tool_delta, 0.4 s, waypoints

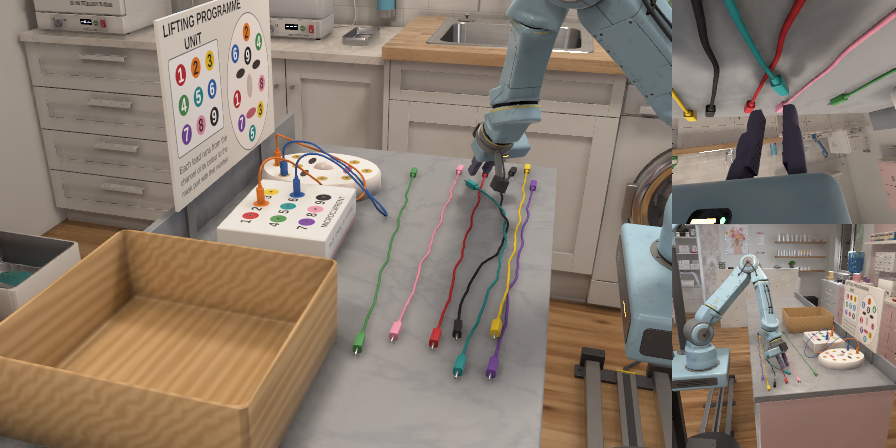R 271 509 1282, -18 82 55, -95 -1 -31, 20. Base. Camera 554, 0 44 90, 100 0 0

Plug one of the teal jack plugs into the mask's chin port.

R508505519492500489497 B500500500
